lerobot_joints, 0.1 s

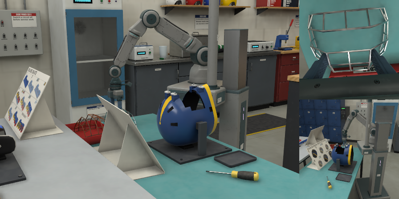R joints -50 50 -5 102 8 28 154, 415 376 847, 0 1 -100, -91 42 0, 83. Torso joints 595. Base. Camera -841 1827 1331, 56 -80 -22, -82 -57 -1
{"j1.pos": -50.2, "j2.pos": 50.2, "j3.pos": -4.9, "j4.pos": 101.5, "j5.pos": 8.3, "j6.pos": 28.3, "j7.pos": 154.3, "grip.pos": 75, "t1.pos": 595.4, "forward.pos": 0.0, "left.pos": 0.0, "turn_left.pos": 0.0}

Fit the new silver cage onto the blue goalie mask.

{"j1.pos": -50.3, "j2.pos": 49.9, "j3.pos": -5.0, "j4.pos": 101.6, "j5.pos": 8.3, "j6.pos": 28.6, "j7.pos": 154.3, "grip.pos": 68, "t1.pos": 595.5, "forward.pos": 0.0, "left.pos": 0.0, "turn_left.pos": 0.0}
